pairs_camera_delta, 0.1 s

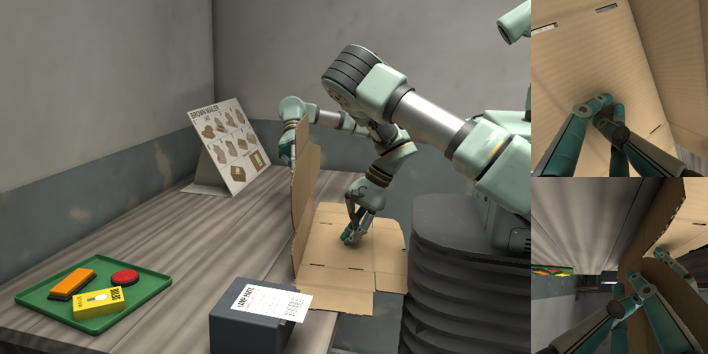R 78 7 1165, -2 85 -52, 84 -27 -47, 30, tips 0 34 129, 13 12 155, -15 8 155. L 191 137 1061, -44 85 29, -89 -45 -4, 28, tips 0 -34 130, 14 -13 152, -10 -7 155. Base. Camera 1286, 0 -96 -29

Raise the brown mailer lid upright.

R: position x=+1 y=+0 z=+0 rotation rx=+0.3 ry=-0.4 rz=-0.2 grip=+1 thumb thumb_x=+0 thumb_y=+0 thumb_z=-1 index index_x=+0 index_y=+0 index_z=+0 middle middle_x=+0 middle_y=+0 middle_z=+0 | L: position x=-1 y=+12 z=+1 rotation rx=-0.7 ry=-0.2 rz=-0.2 grip=+17 thumb thumb_x=+0 thumb_y=+1 thumb_z=+0 index index_x=+3 index_y=-16 index_z=+1 middle middle_x=-8 middle_y=-11 middle_z=+2 | base forward=+0 left=+0 turn_left=+0.0
